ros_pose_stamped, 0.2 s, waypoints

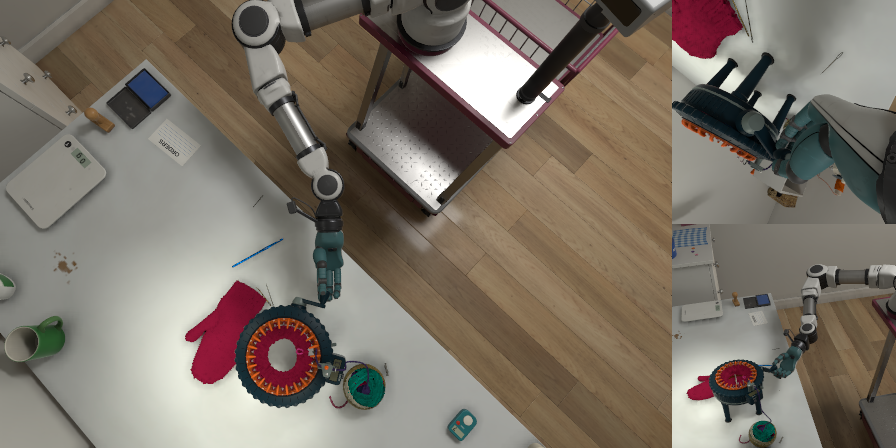R 942 181 149, 65 64 41, 27 32 -91, 14, tips 15 34 124, 21 62 125, 4 63 125, -12 58 122. Camera 937 216 1047, -13 -13 -98, -70 71 0
pose: {position: {x: 0.9420, y: 0.1807, z: 0.1487}, orientation: {x: -0.495, y: 0.220, z: -0.310, w: 0.782}}
gripper: {position: 0.0142}
thumb: {thumb_x: 0.0152, thumb_y: 0.0336, thumb_z: 0.1236}
index: {index_x: 0.0206, index_y: 0.0625, index_z: 0.1253}
middle: {middle_x: 0.0043, middle_y: 0.0631, middle_z: 0.1251}
ring: {ring_x: -0.0124, ring_y: 0.0580, ring_z: 0.1218}

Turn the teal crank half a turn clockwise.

pose: {position: {x: 0.9429, y: 0.1795, z: 0.1502}, orientation: {x: -0.479, y: 0.237, z: -0.297, w: 0.791}}
gripper: {position: 0.0000}
thumb: {thumb_x: 0.0166, thumb_y: 0.0476, thumb_z: 0.1192}
index: {index_x: 0.0202, index_y: 0.0534, index_z: 0.1226}
middle: {middle_x: 0.0046, middle_y: 0.0579, middle_z: 0.1229}
